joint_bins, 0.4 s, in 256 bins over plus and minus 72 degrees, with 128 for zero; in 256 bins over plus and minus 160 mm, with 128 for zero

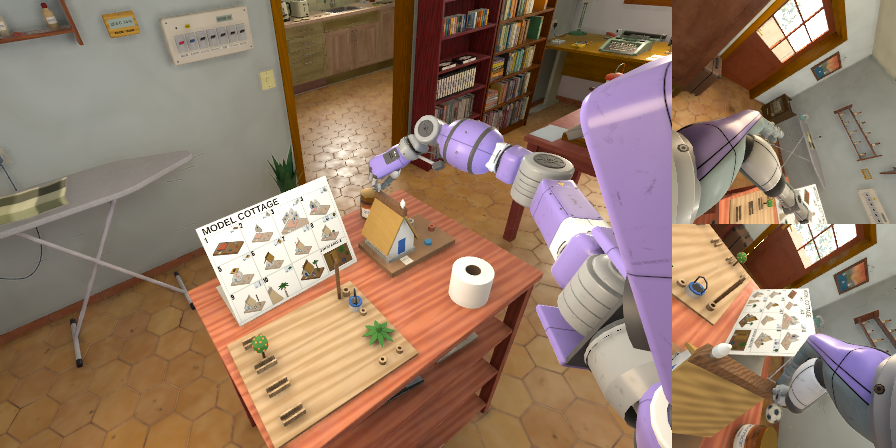R joints 128 100 -96 56 116 -57 -82, 359 -753 1022, 20 -40 -89, 93 36 5, 2, tips 16 33 124, 17 55 126, 6 45 63, -10 43 56. L joints 76 45 -11 135 63 -74 126, 480 97 1269, 29 -95 -5, -90 -29 31, 96, tips 15 12 123, 21 -106 124, 4 -106 125, -13 -107 122. Torso joints 427. Base. Camera 379 162 1597, 10 -79 -61, -100 -7 -7

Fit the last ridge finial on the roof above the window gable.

127 112 132 102 123 108 127 0 128 128 128 128 128 128 128 128 128 128 128 128 128 128 128 128 128 128 128 255 128 128 128 128 128 128 128 128 128 128 128 128 128 128 128 128
